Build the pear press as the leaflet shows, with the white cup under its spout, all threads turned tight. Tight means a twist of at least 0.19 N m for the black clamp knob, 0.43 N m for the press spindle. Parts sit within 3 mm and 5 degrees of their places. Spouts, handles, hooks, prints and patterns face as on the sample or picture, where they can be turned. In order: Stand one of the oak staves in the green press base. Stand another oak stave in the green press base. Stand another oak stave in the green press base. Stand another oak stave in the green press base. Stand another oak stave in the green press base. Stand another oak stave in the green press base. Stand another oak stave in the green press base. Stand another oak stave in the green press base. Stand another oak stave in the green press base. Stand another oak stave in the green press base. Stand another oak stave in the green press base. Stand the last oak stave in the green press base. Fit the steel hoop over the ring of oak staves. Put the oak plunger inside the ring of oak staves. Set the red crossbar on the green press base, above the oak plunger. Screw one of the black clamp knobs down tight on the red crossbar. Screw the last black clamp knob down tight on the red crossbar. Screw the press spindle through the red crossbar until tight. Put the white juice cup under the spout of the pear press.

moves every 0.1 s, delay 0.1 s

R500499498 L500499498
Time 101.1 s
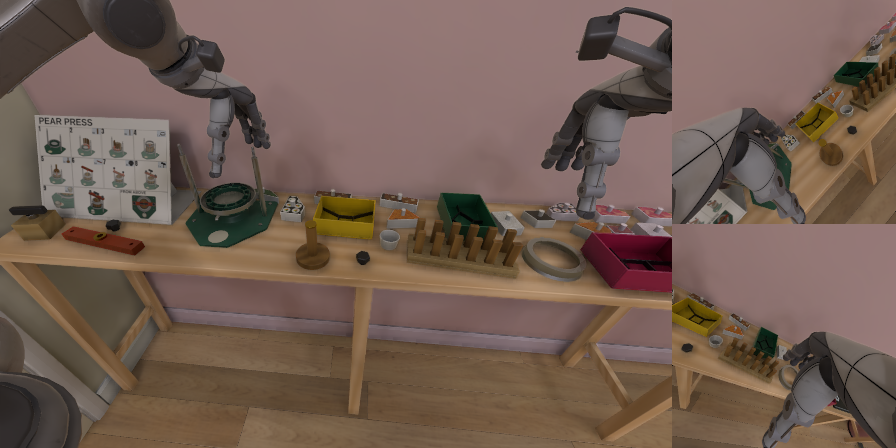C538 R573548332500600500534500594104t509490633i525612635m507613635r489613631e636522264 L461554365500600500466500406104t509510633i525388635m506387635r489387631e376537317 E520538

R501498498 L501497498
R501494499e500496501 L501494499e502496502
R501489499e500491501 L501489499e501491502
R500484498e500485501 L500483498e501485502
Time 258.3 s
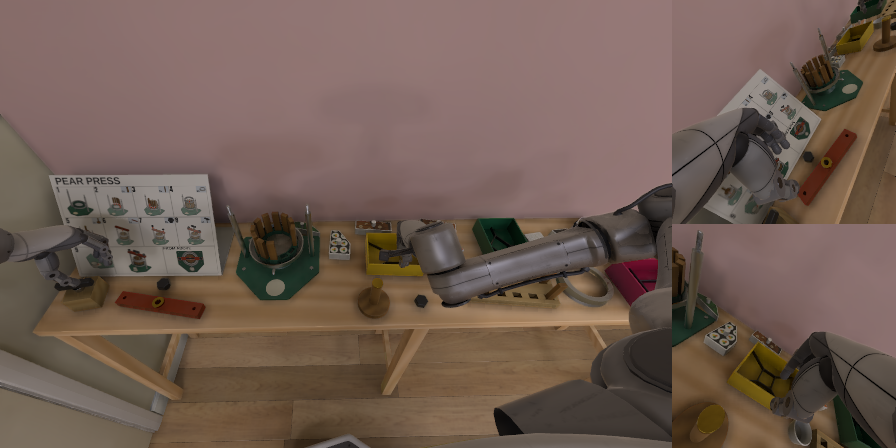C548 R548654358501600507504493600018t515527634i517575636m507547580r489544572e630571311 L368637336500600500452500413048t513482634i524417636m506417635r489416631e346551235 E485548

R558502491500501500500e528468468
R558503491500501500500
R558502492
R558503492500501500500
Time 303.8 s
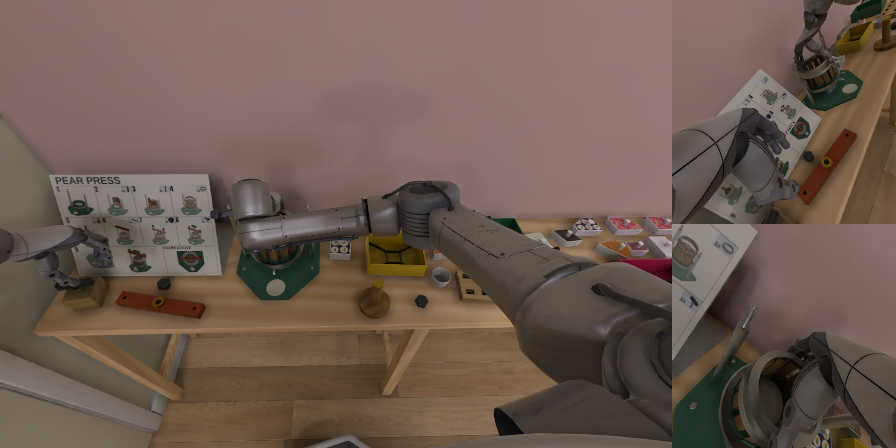C549 R456656383503600500498500600104t508480628i525618631m506619632r489617630e542595337 L369637336500600500452500413048t513482634i524417636m506417635r489416631e347550235 E485548

R501502499t493526504
Rt493526504
Rt493525504
Rt493525504
Rt493525504i495480504
Rt493524504r503490503
Rt496513503i497489503m501492501r501494502
Rt500501500i500499500m500499500r500499500
Rt500499500i500501500m500501500r500500499
Rt500500499m500501500r500501499
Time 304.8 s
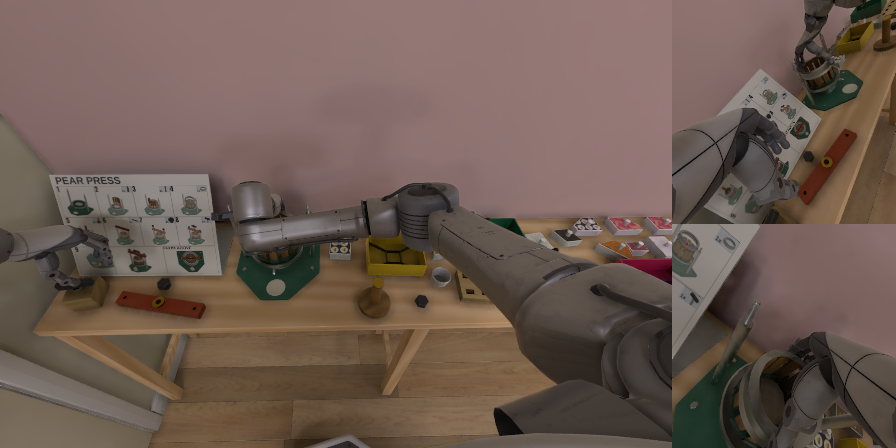C549 R455657383503600500498500600104t507478627i526621630m506621631r489619629e542595337 L369637336500600500452500413048t513482634i524417636m506417635r489416631e347550235 E485548

Rt500500499i500500499m500500499
R502498499t500499499i500500499m500501498r501501499
R502496499t499495498i500504497m500504496r501504497
R501493499t499490496i499510493m500509492r500511492e498494502
R501488499t499489493i499512491m500511492r500513490
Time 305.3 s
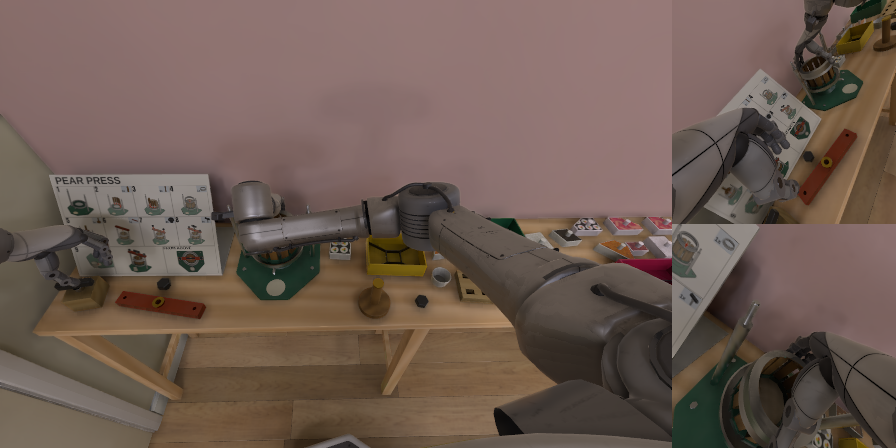C549 R456656383502600500498500600104t507476627i525625626m506626626r490624625e542594337 L369637336500600500452500413048t513482634i524417636m506417635r489416631e347550235 E485548

R501483499t499493496i499507495m500507495r499509493
R501481499t500497497
R501484499
R501489499
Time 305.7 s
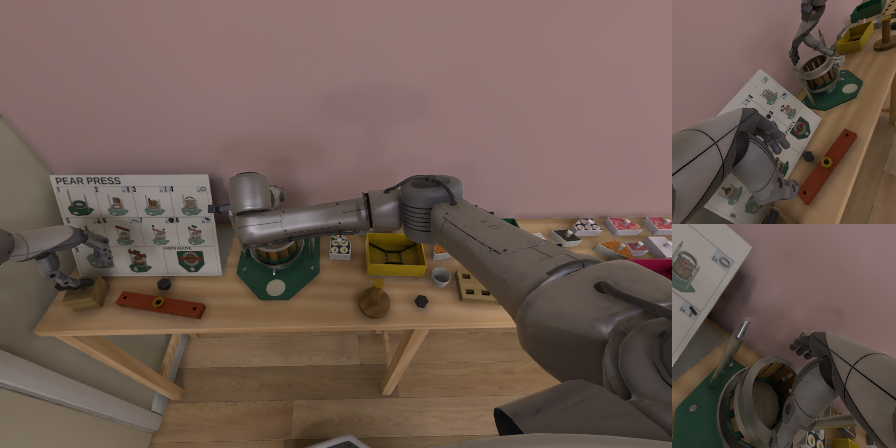C548 R455649383502600500498500600104t506468622i524632621m506633622r489633618e543592339 L369637336500600500452500413048t513482634i524417636m506417635r489416631e347551235 E485548

hold
hold
hold
R502493499t500503503i500498502m500497502r500497503
R502485499t501508505i500494505m500493505r500494505
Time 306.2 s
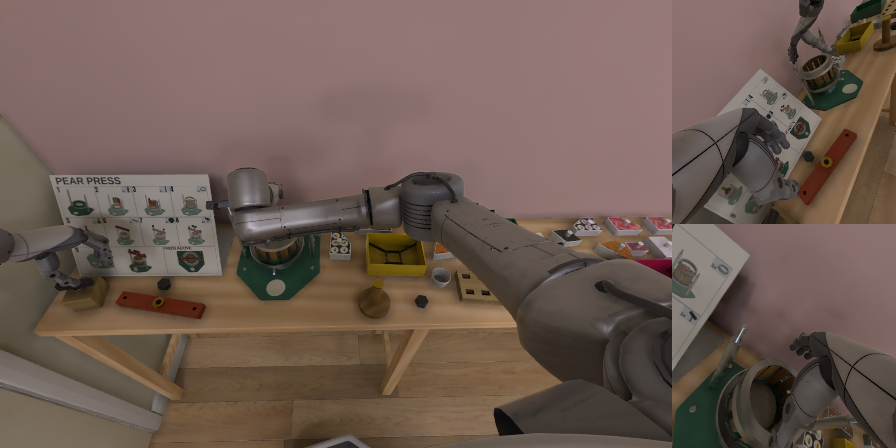C548 R455648383502600500498500600104t506468621i524632621m506633622r489633618e543591339 L369637336500600500452500413048t513482634i524417636m506417635r489416631e347551235 E485548

R503471498t501511505i500491507m500491507r500491507e502485507
R506460495t501511505i500489508m500490508r500489507e506480509
R515455489t501507502i500489507m500489507r500489507e515481509
R526459482500500500500t500503501i500489506m500489506r500489506e525486507
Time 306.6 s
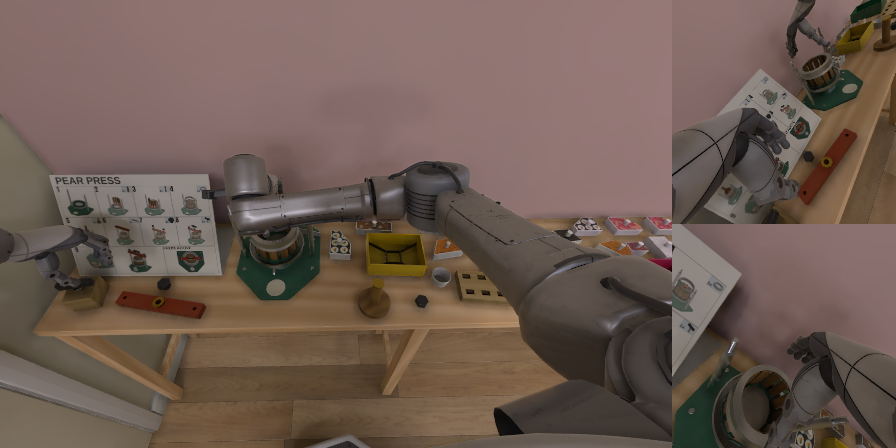C549 R457636382502600500498500600104t508481628i524622630m506622630r489621627e547585342 L369637336500600500452500413048t513482634i524417636m506417635r489416631e347550235 E485548

R537471474t500501500i500489505m500489504r500489504e535494504
R545484469t500503502i500489503m500489502r500489502e541501500
R548496467500500500500t501506504i500489501m500489501r500489500e544506496
R549502467t501509504i500491500m500490500r500490500
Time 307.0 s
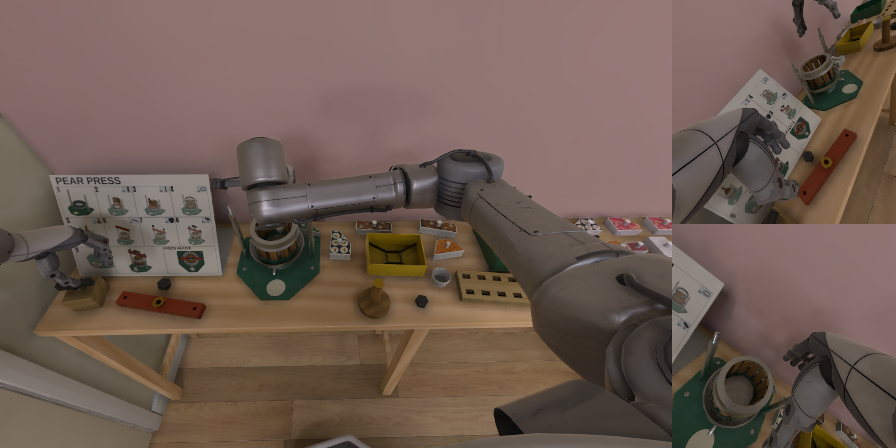C548 R472626372501600501498499600104t508484630i524606636m506607635r489607632e563584343 L369637336500600500452500413048t513482634i524417636m506417635r489416631e347550235 E485548

R550508468499500500500t501510503i501492500m500490500r500490500
R549512470t502511502i501491500m500490500r500490500
R550517472t502510500i500490500m500489500r500489500
R549521474t502509500i500490500m500489500r500489500e547507482
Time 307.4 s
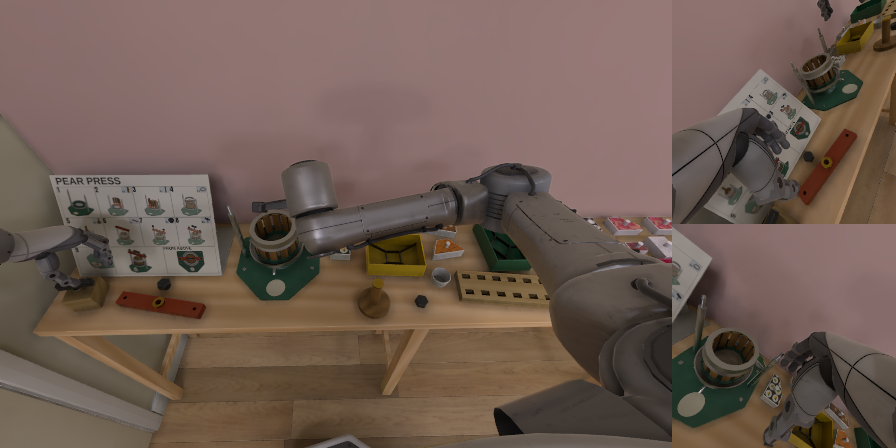C548 R488629361500600501498499600084t510496634i525596636m506596635r489595631e578588339 L368637336500600500452500413048t513482634i524417636m506417635r489416631e347551235 E485548

R549526476t501509500i500490500m500489500r500494500
R547529479499500500500t502509500i500496500m500495500r500495500
R546531481t502510500i500496500m500497500r500496500
R545532483t502510500i500497500
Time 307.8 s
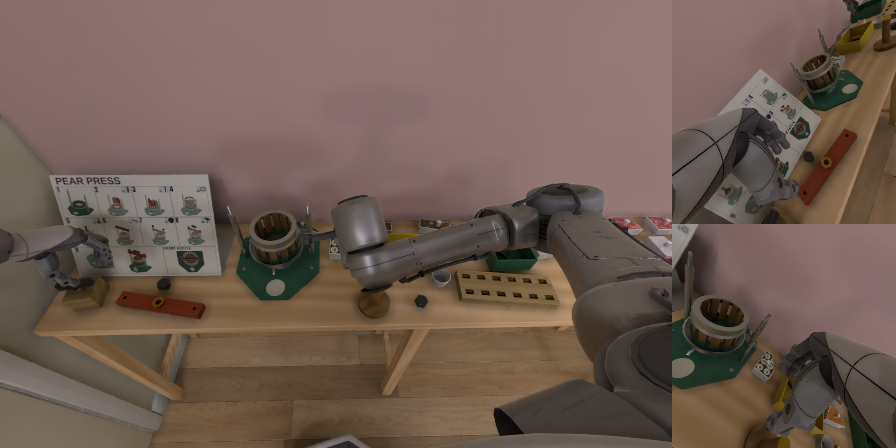C548 R510640351500600501498499600059t512509634i525585636m506583635r489584632e602592327 L368637336500600500452500413048t513482634i524417636m506417635r489416631e347551235 E485548

R542531484500500500500t501504500i500499500e539501472
R536529486t500508499i499493499m500497499e532499475
R523522491t500501500i500499500m500499500e519500484
R511515495t501503500
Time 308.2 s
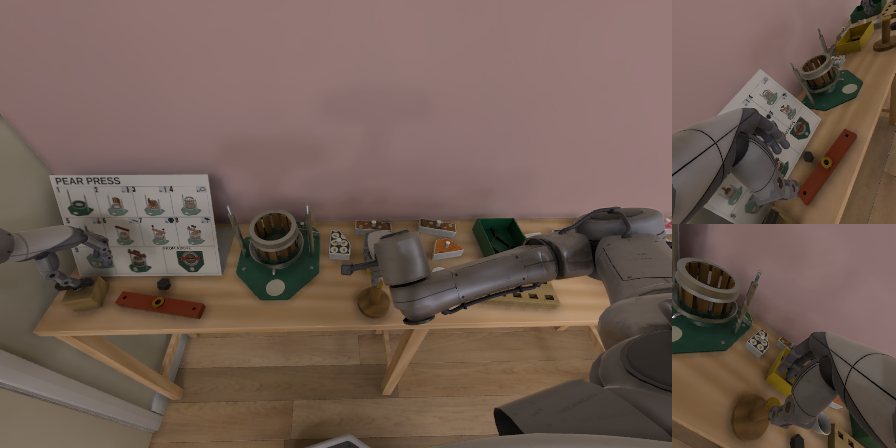C548 R525652345500600501498499600046t513518634i524579635m506580635r489582632e615593317 L368637337500600500452500413048t513482634i524417636m506417635r489416631e346551235 E485548

R503508498
R501504499
Rt500501500
R501500499
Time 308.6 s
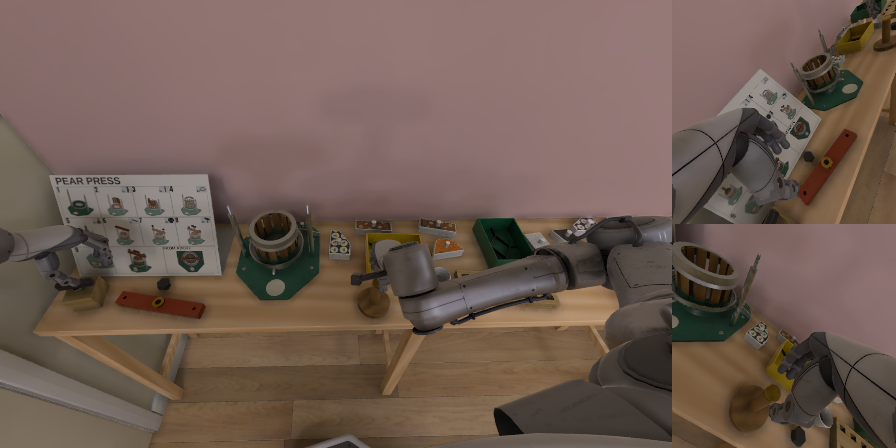C548 R527656344500600500498500600046t513519634i525581636m506581635r489582632e615594316 L368637337500600500452500413048t513482634i524417636m506417635r489416631e347551235 E485548

hold
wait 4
R500500499
hold
hold
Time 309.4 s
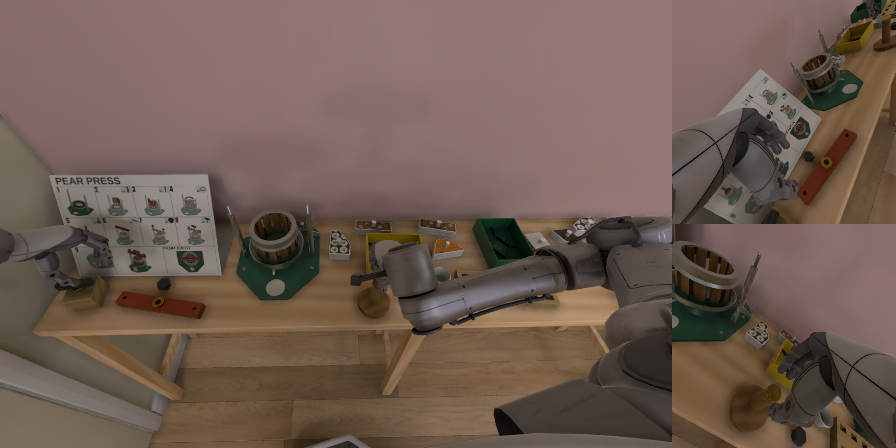C548 R526656344500600500498500600045t514520634i525581636m506581635r489582632e615594316 L368637337500600500452500413048t513482634i524417636m506417635r489416631e346551235 E485548

hold
R501505499t501503500i500495500m500496500r500496500
R500510498t501505500i500494500m500495500r500495500
R500515498i500493500m500495500r500495500
R501517499t501504500i500493500m500495500r500495500
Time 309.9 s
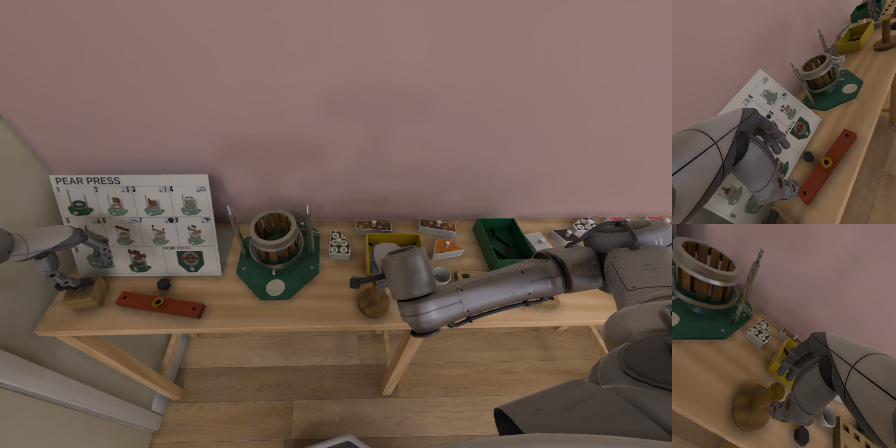C548 R526659344500600500498500600037t514523634i525576636m506577635r489578632e615595315 L368637337500600500452500413048t513482634i524417636m506417635r489416631e346551235 E485548

R501516499t501504500i500493500m500495500r500495500
R501512499500500501500i500493499m500495500r500494500
R501506499t501504500i500493499m500495500r500494500
R501502499t501504500i500494500m500495500r500494500
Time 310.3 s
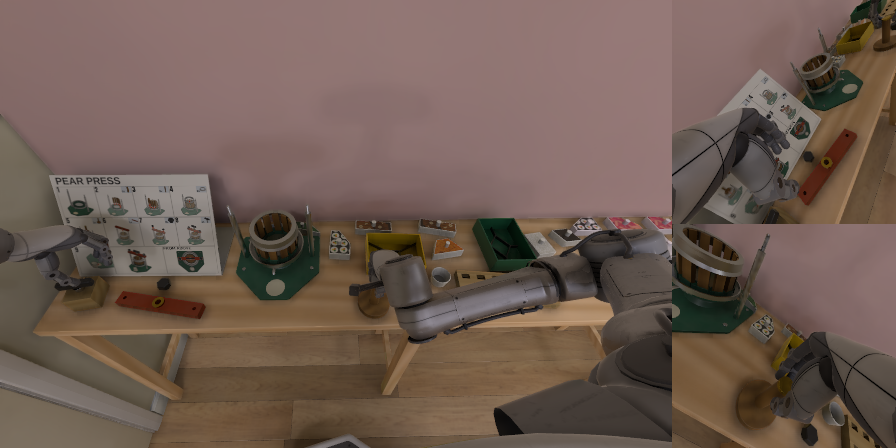C548 R526665344500600500498500600026t515527634i525568635m506571635r489571632e614598313 L368637337500600500452500413048t513482634i524417636m506417635r489416631e346551235 E485548

Rt501504500m500495500r500494500
Rt500499500i500501500m500495500r500494500
Rt500506499i499496499m500498499r500494500
Rt502517496i498490497m500496498
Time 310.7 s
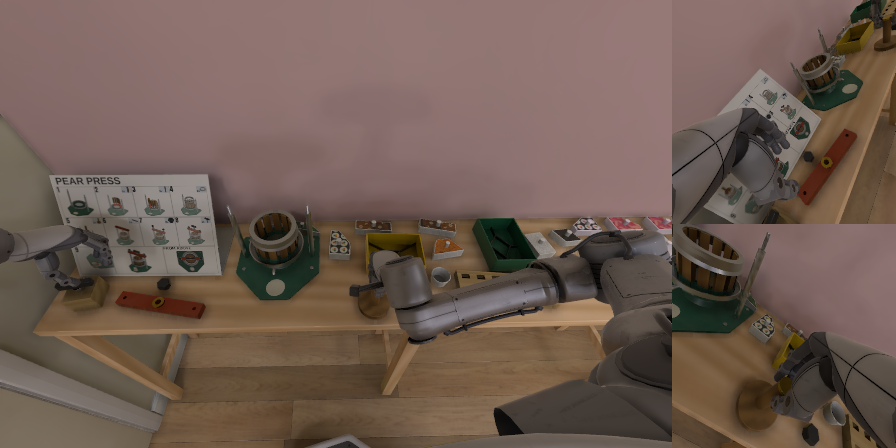C548 R526665344500600500498500600021t515528634i525565636m506566636r489563632e614599313 L368637337500600500452500413048t513482634i524417636m506417635r489416631e346551235 E485548

R501498499t502522494i498488496
R501493500t502520494m500495498
R500486500t502521493i498487495m500492497r500498500e499491507
R496477504t502521494i498486495
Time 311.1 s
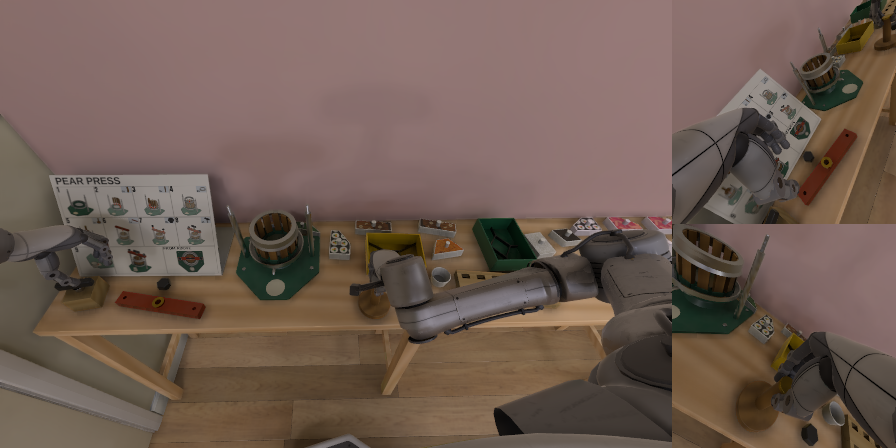C548 R526663344500600500498500600017t515532634i525563636m506567636r489560632e614597314 L368637337500600500452500413048t513482634i524417636m506417635r489416631e346551235 E485548

R491469508500499500500t502521494
R484461515t502524492i498484494m500491496
R479456519500498500500t502527491i498483494m500490496e482480526
R476453521t502528490i497483493e478477529
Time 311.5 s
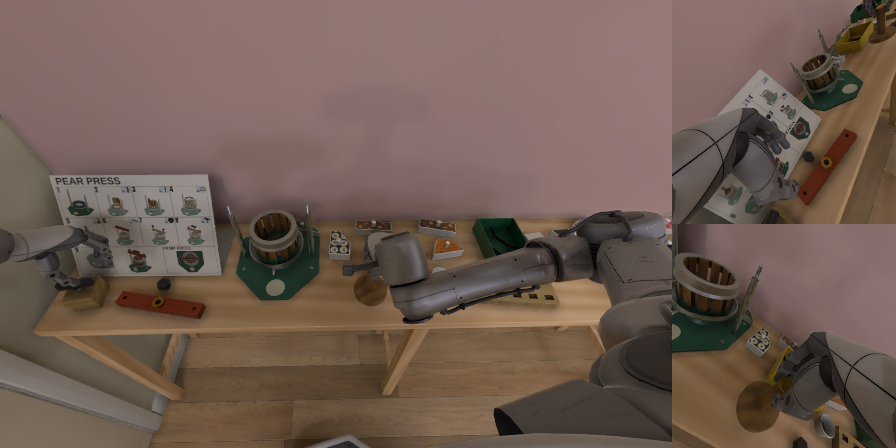C548 R521651349500600500497500600017t515532634i526563636m506567636r489558632e612593319 L368637337500600500452500413048t513482634i524417636m506417635r489416631e346551235 E485548

R476453522500498499500t502528490e478477528
R476453522500498499500t502527490m499489495e477478526
R476453522500498500500t502527490e476475525
R476453521500498500500t502527490e476474523
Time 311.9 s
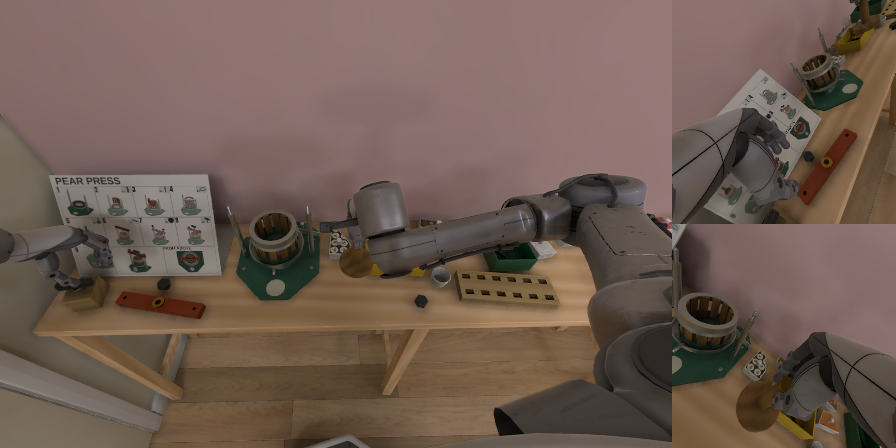C548 R510629359500600500494500600016t516532634i525562636m506567636r489558632e601582332 L368637336500600500452500413048t513482634i524417636m506417635r489416631e347551235 E485548

R476453522500497500500t502527490e476474521
R475454522t502527490e475474520
R473456522501497501500t502527490e473476518
R469458521t502527490e467476518
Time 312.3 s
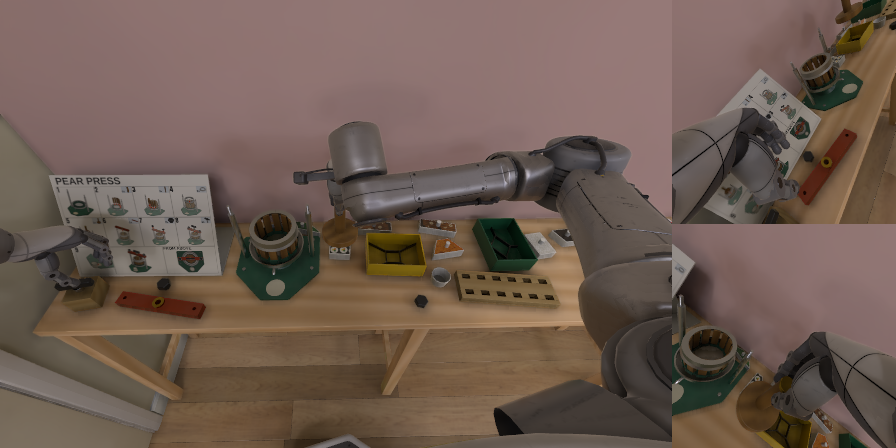C549 R499611368500600500490500600016t516532634i525562636m506567636r489558632e591571340 L368637336500600500452500413048t513482634i524417636m506417635r489416631e347551235 E485548

R464462520501497500500t502527490
R459469519500497500500t502527490
R455475518t502527490
R451482516501498501500t502527490
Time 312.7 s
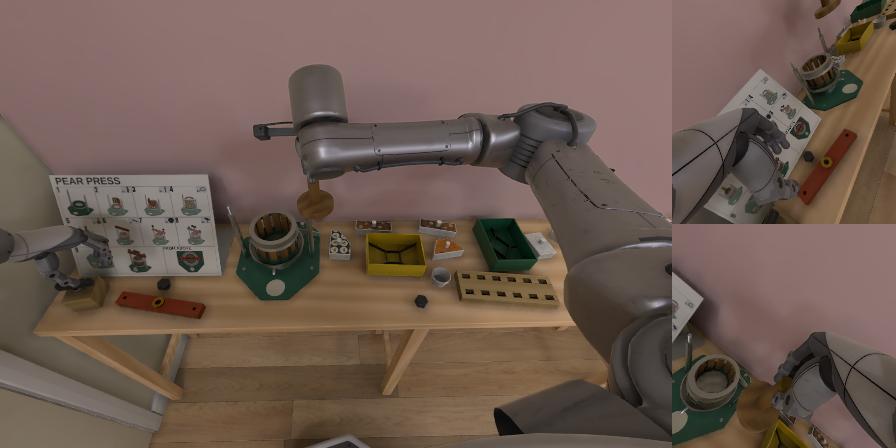C548 R485600376501600499487501599016t516532634i525562636m506567636r489558632e579565345 L368637336500600500452500413048t513482634i524417636m506417635r489416631e347551235 E485548

R449488514501497501500t502527490
R451495511t502527490
R457501509501498500500t501527490e455497502
R470513505t501527490e469502500
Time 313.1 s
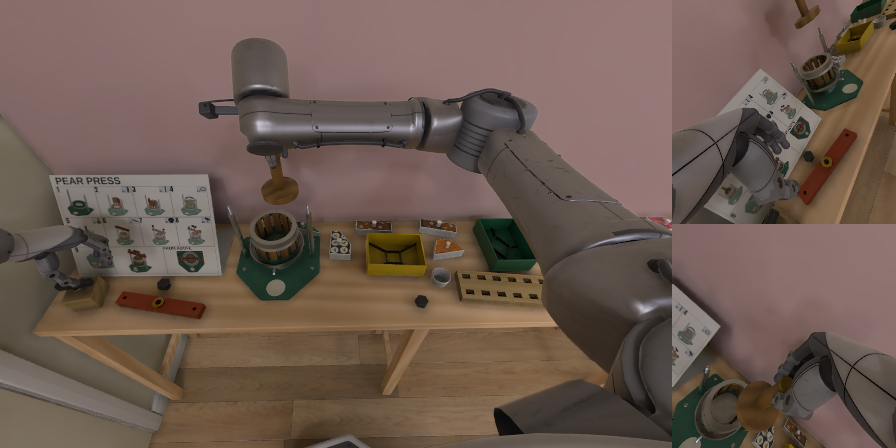C549 R464595381501600499484501599016t516532634i525562636m506567636r489558632e559562348 L368637336500600500452500413048t513482634i524417636m506417635r489416631e347550235 E485548

R483525503501499501500t501527490
R495540501501499501500t501527490
R501549500501498501500t501527490
R503551498t501527490
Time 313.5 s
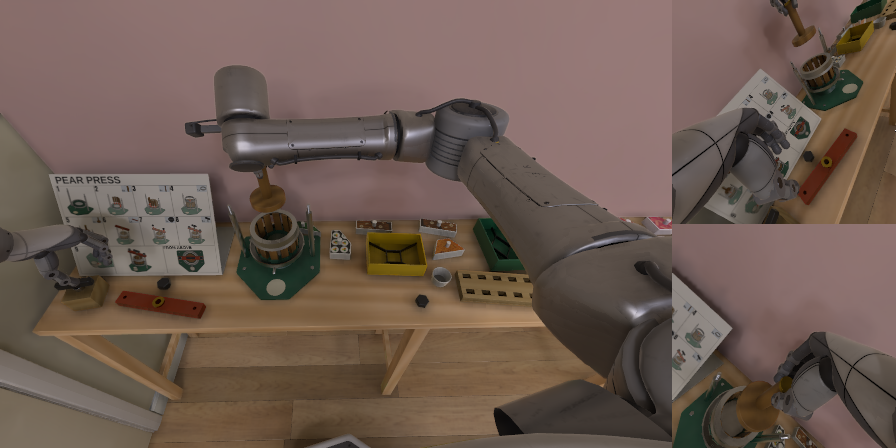C548 R457607383501600500482500598016t516532634i525562636m506567636r489558632e551565348 L369636336500600500452500412048t513482634i524417636m506417635r489416631e347550235 E485548

R502544499t501527490e501524494
R501531499t501527490
R501518499t501527490
R502508498t501527490
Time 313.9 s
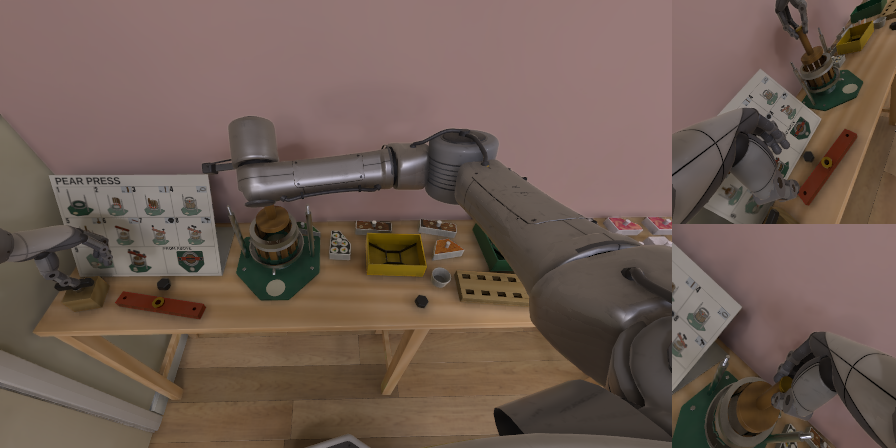C549 R457625383500600500481500598016t516532634i525562636m506567636r489558632e552576345 L368637336500600500452500413048t513482634i524417636m506417635r489416631e347550235 E485548

R502503499t501527490
Rt501527490
Rt501527490
Rt500527490
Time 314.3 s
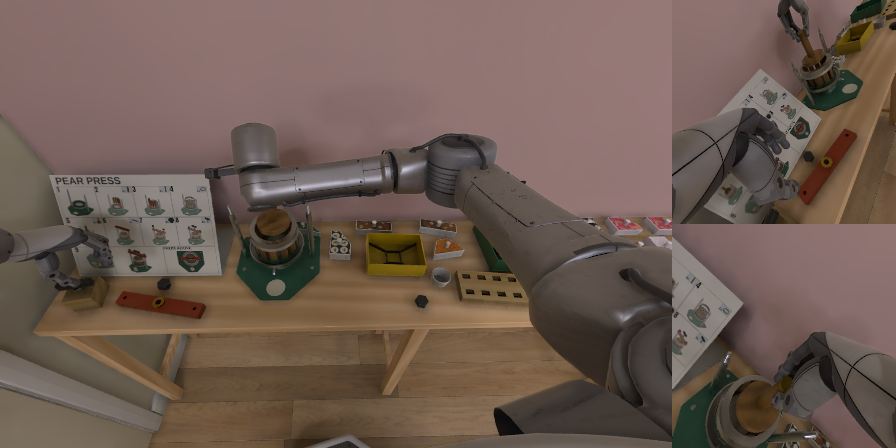C549 R457626383500600501481500598016t516532634i525562636m506567636r489558632e552577345 L368637336500600500452500413048t513482634i524417636m506417635r489416631e347550235 E485548

Rt500526490
Rt500526490
Rt500526490
R502498499t500526490
R503498498t500526490
Rt500526490
Rt500526490
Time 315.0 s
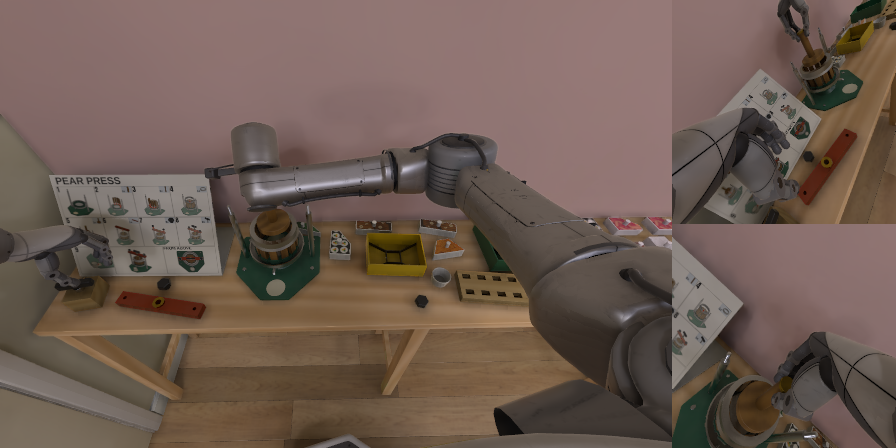C549 R457625383500600501481499598016t516532634i525562636m506567636r489558632e552577345 L369637336500600500452500413048t513482634i524417636m506417635r489416631e347550235 E485548

Rt500526491
Rt500526491
Rt500526491
Rt500527490
Rt500527490
Rt500527490
Rt499527490
Rt499527490
Rt499526490
R500501499500499501500t499526491m501489496
R499504499502499502500t499526491
R499512499t499526491
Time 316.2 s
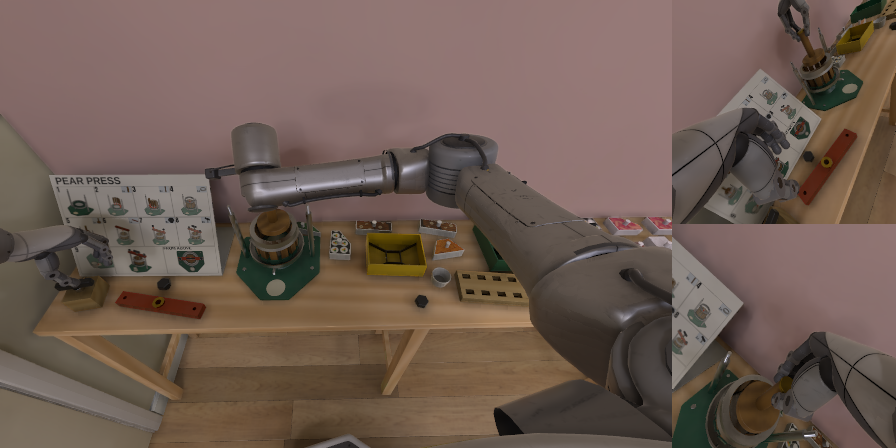C549 R457626383499600501480499598016t516532634i525562636m506567636r489558632e552578345 L369637336500600500452500413048t513482634i524417636m506417635r489416631e347550235 E485548

R501521499502500501500t499527490
R502527499t499527490
R502528499t499527490
R502529499t499527490e497513495
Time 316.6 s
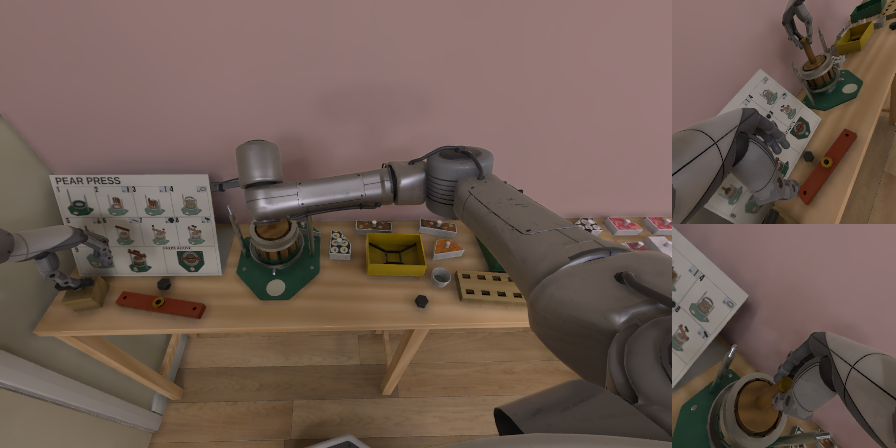C549 R457634383498600503480497598016t516532634i525562636m507567636r489558632e552582344 L369637336500600500452500413048t513482634i524417636m506417635r489416631e347550235 E485548

R501529499t499527490
R501525499t499527490
R501520499t499527490
R502513499t499527490
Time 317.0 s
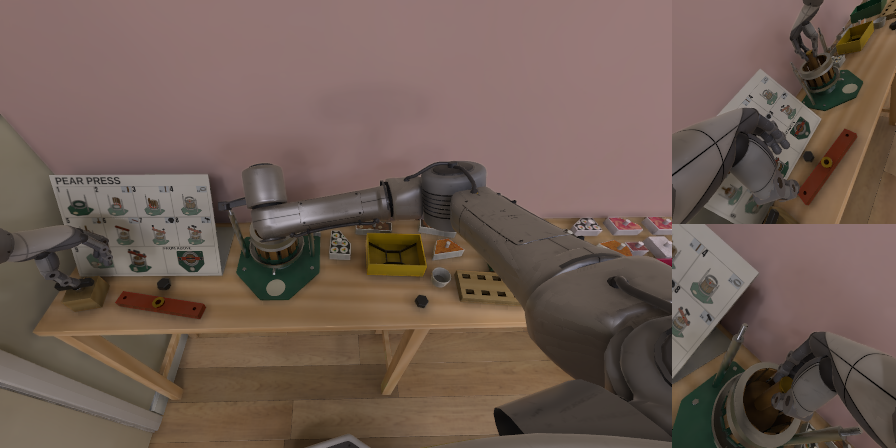C549 R457647383499600503480497598016t516532634i525562636m507567636r489558632e551589341 L369637336500600500452500413048t513482634i524417636m506417635r489416631e347550235 E485548

R502508499t499527490
R502504499t499527490
Rt499527491
Rt499527491m499489495
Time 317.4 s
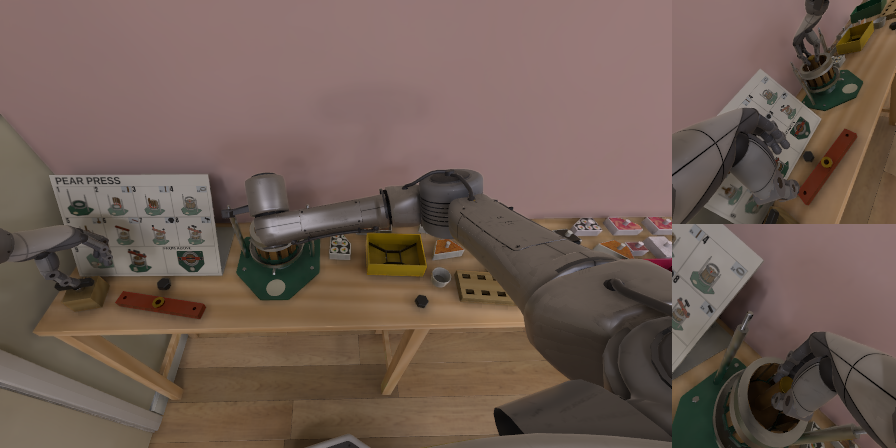C549 R457650383498600503480497598016t516532634i525562636m507567636r489558632e551591340 L369637336500600500452500413048t513482634i524417636m506417635r489416631e347550235 E485548

R501499499t499526491
Rt499526490
Rt499514496i499492497m500494498 L503501499
Rt500500501i501500500m501500500 L506506500500499500500
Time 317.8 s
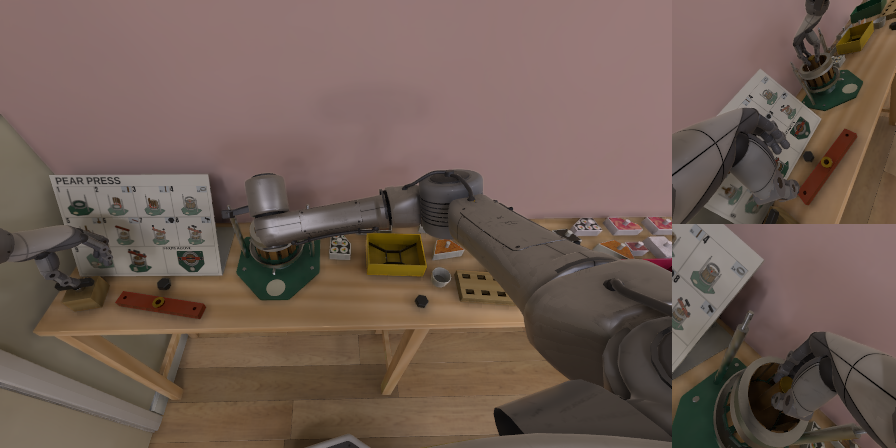C548 R457650383498600503480497598016t516532634i525562636m506566636r489558632e551591340 L368637336500600500452500413048t513482634i524417636m506417635r489416631e347550235 E485548

R501498499t500499500i500501500m501501500r500501500 L511515501500497500500
L516526502500494500500
Rt500500499i499501500m500501500r500502500 L522537503500491500500
Rr500502500 L526543504501488500500
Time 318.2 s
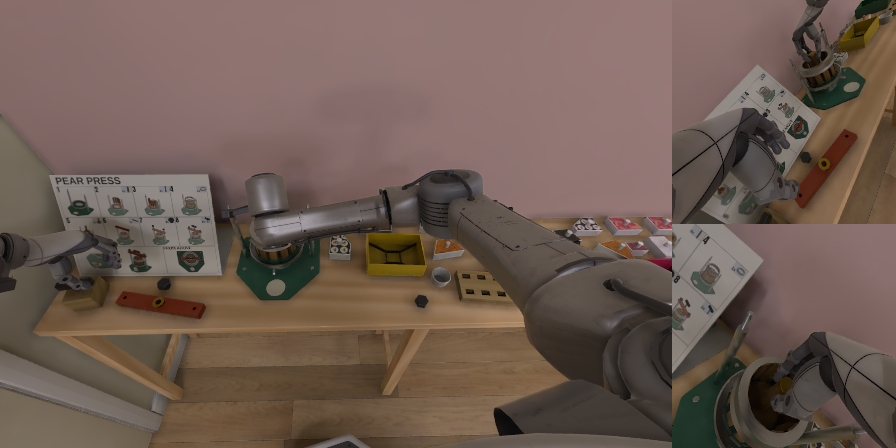C548 R457650383498600503480497598020t515530634i526564636m507568636r489559632e551591340 L372643337501600499455500411048t513482634i524417636m506417635r489416631e347554237 E485548

R501495499t499496500i500505500m500505500r500505500 L529546504501487501500
R502489499t499493500i500511499m500508499r500510500 L529547503501486501500
R502479499t499492500i500513500m500509499r500511499 L527545503501487500500
R504467499500499500500t499496500r500514500e503481508 L523542503501489500500
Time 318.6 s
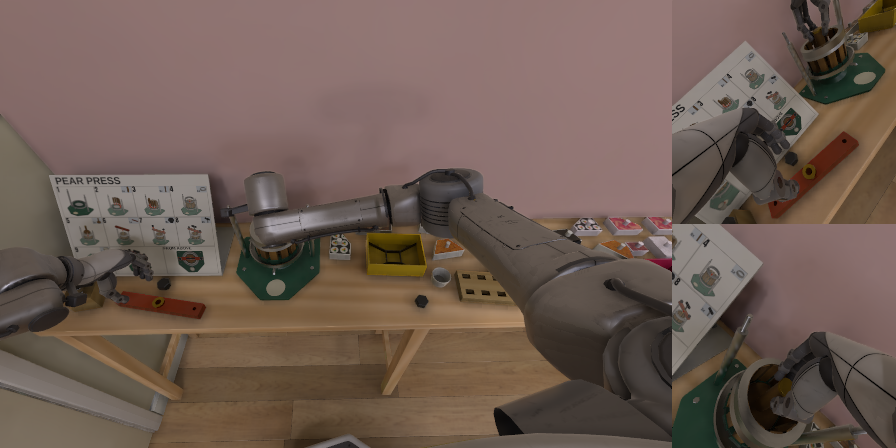C549 R457648383498600503480497598029t515526634i525569636m507573636r489565632e551590340 L382661339500600499472499404048t513482634i524417636m506417635r489416631e350574238 E485548

R511458500500498500500t500499500m500502500e512475510 L518533502501492500500
R524456501499497500500t500501500e524473510 L510522501501495501500
R538465500499496500500 L504512500
R550477501499495500500t500501500 L503505499
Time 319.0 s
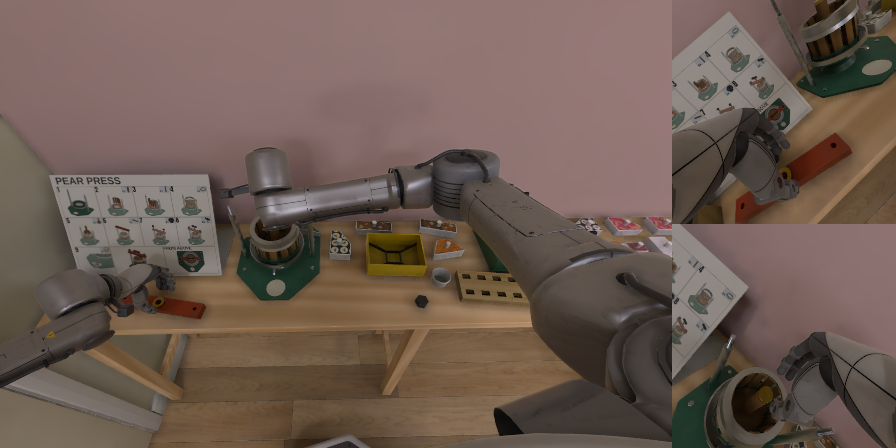C549 R463632383498600503477497597040t514522634i525578636m507578635r489579631e562580344 L389676340501600500484500401048t513482634i524417636m506417635r489416631e357593238 E485548

R558489501499495499500 L502501499
R560496501499495499500e557490491
R560500499499494499500e558489487
R560502497499494499500e557489483
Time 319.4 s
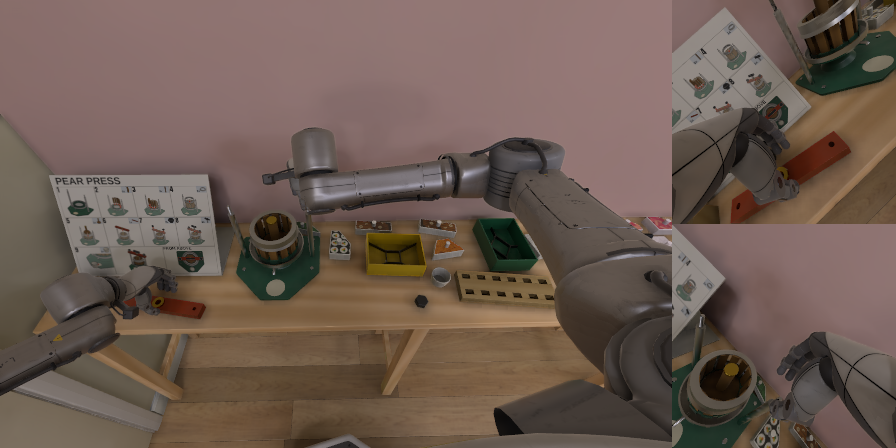C549 R484628384498600502470497595039t514523634i525578636m507578635r489579631e585576341 L389677340500600500484500401048t513482634i524417636m506417635r489416631e357594238 E485548

R559502493499494500500e557488479
R559503490499494500500
R558505486499494499500
R557506484499494499500
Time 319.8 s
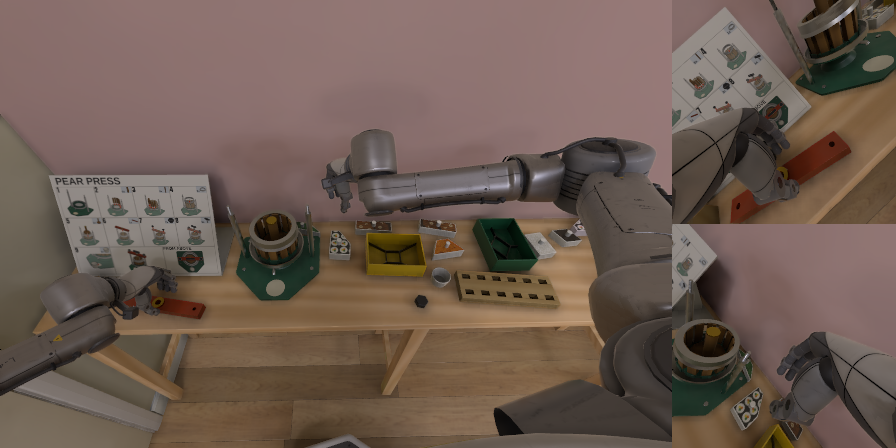C549 R505628381498600502463498593039t514523634i525578636m507578635r489579631e603572334 L389677340500600500484500401048t513482634i524417636m506417635r489416631e356594238 E485548

R556508481499494499500
R554509478499494500500
R553509476499494500500e541478463
R553509475499495500500e536475463
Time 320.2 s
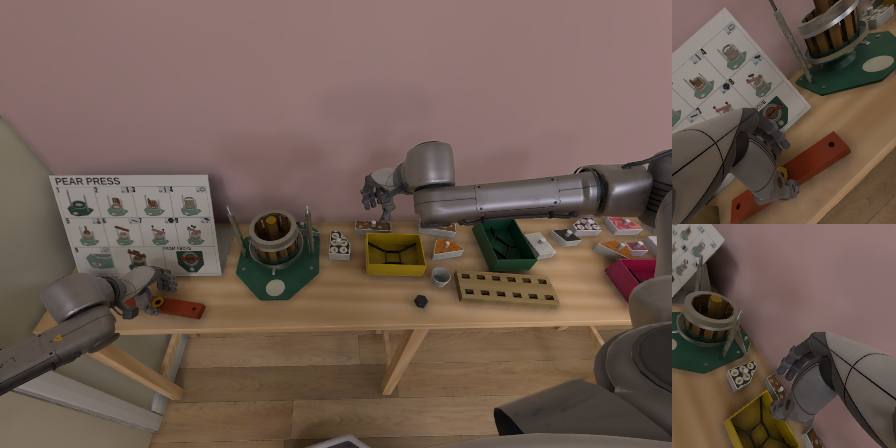C548 R528632374499600501455499589039t514523634i525578636m507578635r489579631e623566320 L389677340500600500484500401048t513482634i524417636m506417635r489416631e356594238 E485548

R551509476499496499500
R547509477499497499500
R538506481499498500500
R526504487499498500500
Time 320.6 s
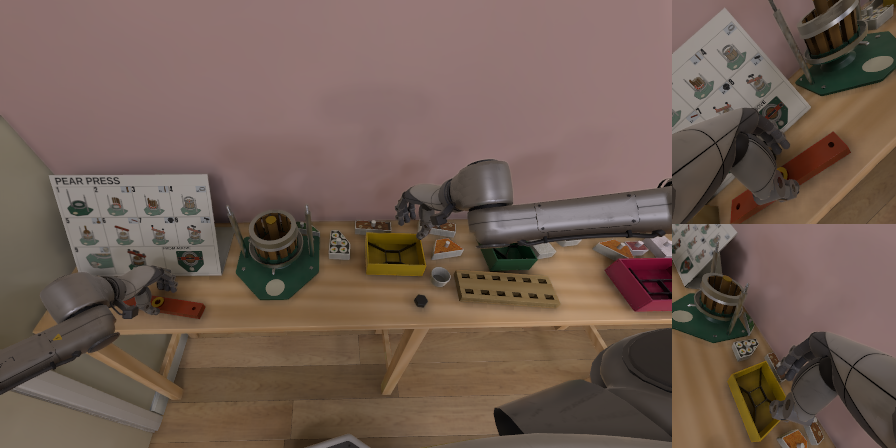C548 R550636364500600500449500586039t514523634i525578636m507578635r489579631e638554301 L389677341500600500484500401048t513482634i524417636m506417635r489416631e356593238 E485548

R514502493
R505501497
hold
hold
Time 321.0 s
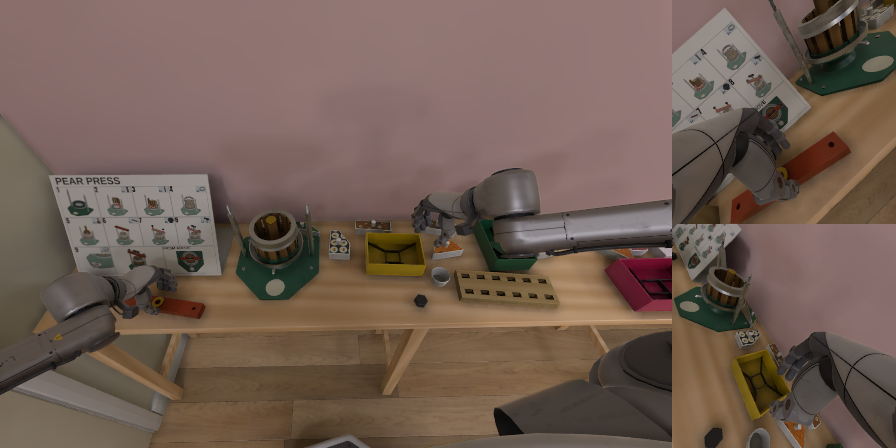C548 R556637362500600499448500585039t514523634i525578636m507578635r489579631e640552299 L389677341500600500484500401048t513482634i524417636m506417635r489416631e356593239 E485548

hold
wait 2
R499500499 L499499498
hold
hold
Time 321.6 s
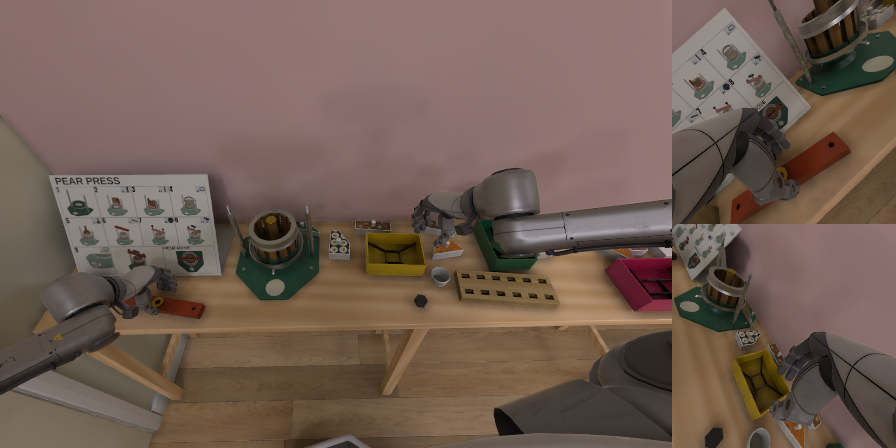C548 R555637362500600499448500585039t514523634i525578636m507578635r489579631e640552299 L388677341500600500484500401048t513482634i524417636m506417635r489416631e356593238 E485548

hold
L500505499500499500500t501495500i500504499m500503500r500504500
L500511498t501494500i500506499m500504500r500505500
L501516498t501494500i500505500m500504500r500505500
L500517499t501496500i500504500m500504500r500505500
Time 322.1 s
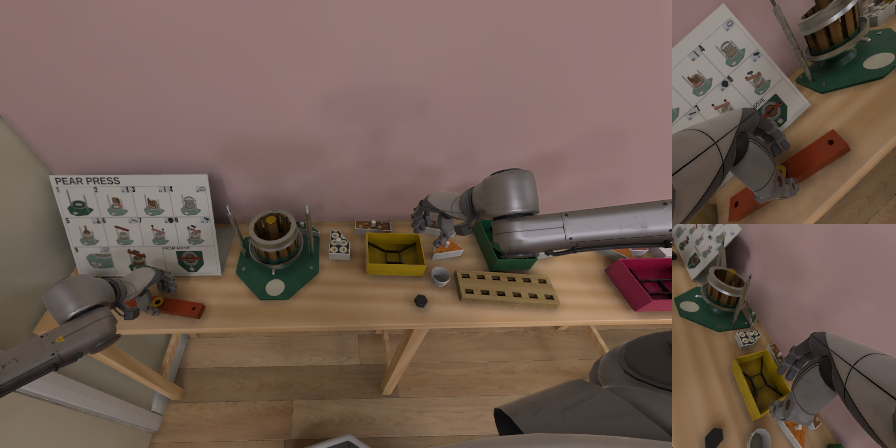C548 R555637362500600499448500585039t514523634i525578636m507578635r489579631e640552299 L388679340500600500484500401041t514478634i524421635m506419635r489419631e357595238 E485548

L500515499t501497500i500504500m500504500r500505500
L500511499t500497500i500501500m500504500r500505500
L500506498t500500501i500499500m500504500r500505500
Lt500501500m500504500r500499500
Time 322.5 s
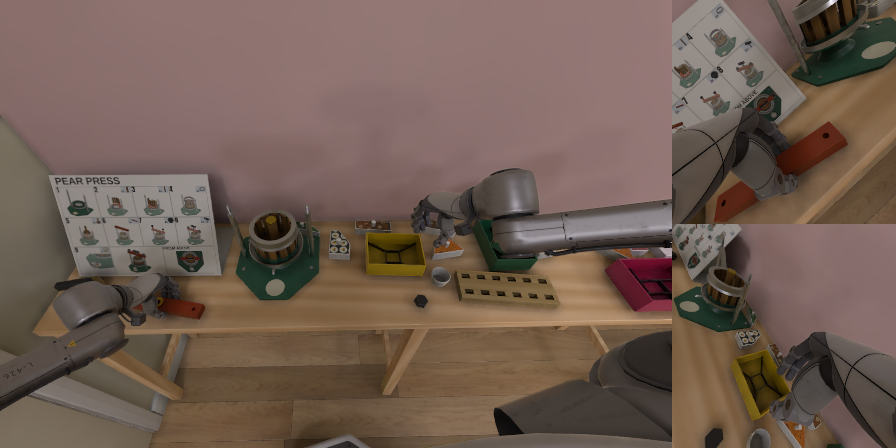C548 R555637362500600499448500585039t514523634i525578636m507578635r489579631e640552299 L388685340500600500484500401034t514474634i524425635m506424635r489425632e359599238 E485548

Lt501491498i500504499m500501499r500502499
Lt503473492i499514497m500505498r500504499
Lt505459484i498522493m500509496r500506499
Lt505458482i498523493m500512496r500506498
